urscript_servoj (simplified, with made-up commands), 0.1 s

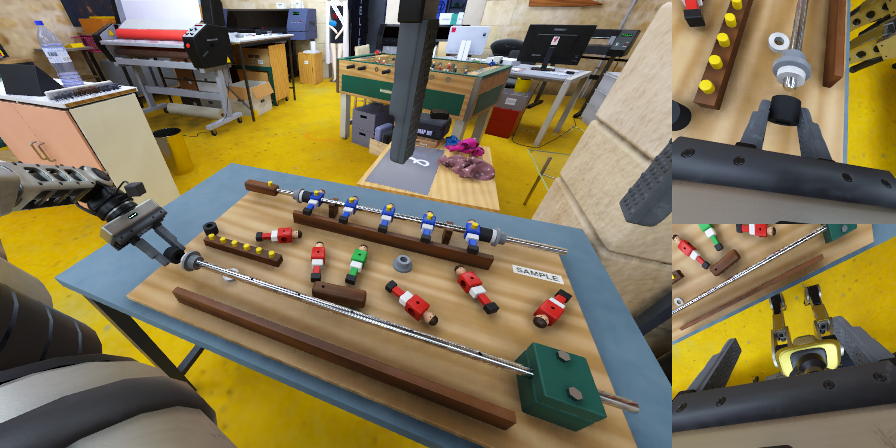R joints 139 8 -88 91 -41 97 -94, 277 37 417, 0 0 -100, 0 -100 0, 110. L joints 100 89 -139 49 154 -92 -135, 259 579 63, 14 -69 -71, -98 -20 0, 33. Torso joints 398. Base. Head 33 39. Camera 112 46 482, 65 42 -63, 54 -84 0
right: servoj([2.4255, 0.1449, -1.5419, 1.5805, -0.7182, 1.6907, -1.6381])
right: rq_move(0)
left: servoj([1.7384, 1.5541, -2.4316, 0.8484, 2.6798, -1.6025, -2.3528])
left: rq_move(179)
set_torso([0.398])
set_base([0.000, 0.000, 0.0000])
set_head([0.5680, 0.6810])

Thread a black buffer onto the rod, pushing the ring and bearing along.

left: servoj([1.7672, 1.5948, -2.3941, 0.9244, 2.6234, -1.5827, -2.3008])
left: rq_move(202)
set_base([0.000, 0.000, -0.0001])
set_head([0.5686, 0.6791])
